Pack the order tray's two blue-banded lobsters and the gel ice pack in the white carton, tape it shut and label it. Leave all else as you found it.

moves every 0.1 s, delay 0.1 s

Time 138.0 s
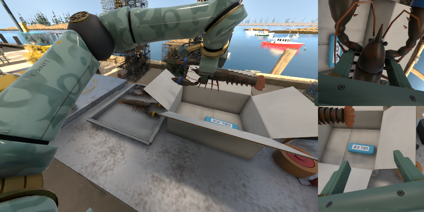C538 R597532299506564576600500491078e624516195 L546543357523581554531441575053e464507324 E531538

L508542489485500506500
L500544492484500507500
L497543492484500507500
L496541492485500506500
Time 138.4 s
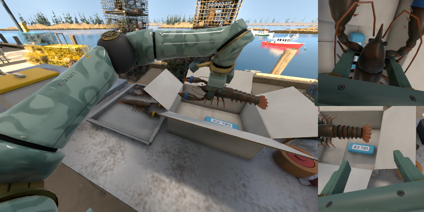C538 R597532299506564576600500492078e624516195 L554563351514593534536464586053e474516324 E531538

L495541492487500505500
L495539492489500505500
L496538492490500505500
L496537492490500504500
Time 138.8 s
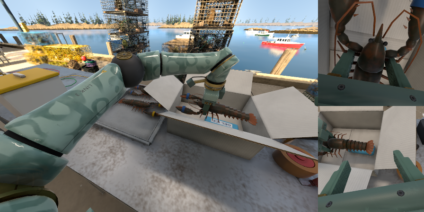C538 R597532299506564576600500492078e624516195 L552582348506599513538486591053e478527325 E531538

L496534493492500503500
L497531495495500503500
L498526496
L499522498499500500500
